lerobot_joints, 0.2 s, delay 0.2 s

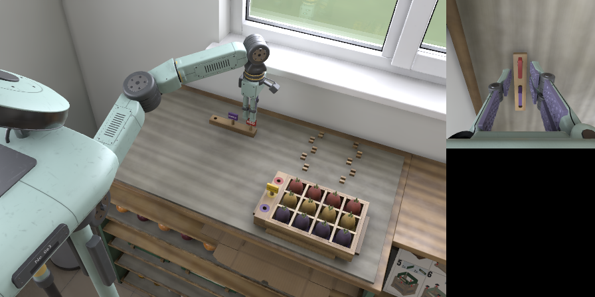R joints -11 108 87 60 75 102 38, 812 -225 110, 0 0 -100, -100 0 0, 30. Torso joints 561. Base. Camera -210 -618 1014, 64 31 -70, 44 -90 0
{"j1.pos": -10.6, "j2.pos": 108.3, "j3.pos": 86.9, "j4.pos": 60.2, "j5.pos": 75.4, "j6.pos": 101.8, "j7.pos": 38.4, "grip.pos": 25, "t1.pos": 561.3, "forward.pos": 0.0, "left.pos": 0.0, "turn_left.pos": 0.0}

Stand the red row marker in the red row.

{"j1.pos": -11.6, "j2.pos": 105.9, "j3.pos": 88.1, "j4.pos": 62.8, "j5.pos": 76.6, "j6.pos": 99.1, "j7.pos": 37.5, "grip.pos": 25, "t1.pos": 561.4, "forward.pos": 0.0, "left.pos": 0.0, "turn_left.pos": 0.0}
